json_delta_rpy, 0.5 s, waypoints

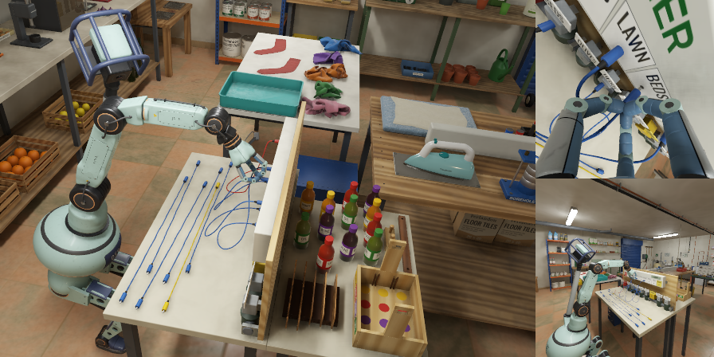R 625 20 230, 63 -3 -78, 35 -88 31, 0, tips 0 -9 134, 4 3 131, -8 7 134. Base. Camera 792 -1214 1165, -9 79 -60, 98 17 8

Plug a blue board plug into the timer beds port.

{"arm": {"position": {"x": 21.5, "y": -0.6, "z": 0.2}, "rotation": {"roll": -0.2, "pitch": -0.7, "yaw": 0.0}, "grip": 0.06, "thumb": {"thumb_x": 0.0, "thumb_y": 17.5, "thumb_z": -13.9}, "index": {"index_x": -16.9, "index_y": -10.3, "index_z": -16.2}, "middle": {"middle_x": 21.4, "middle_y": -14.6, "middle_z": -22.0}}, "base": {"forward": -0.3, "left": 0.0, "turn_left": 0.0}}
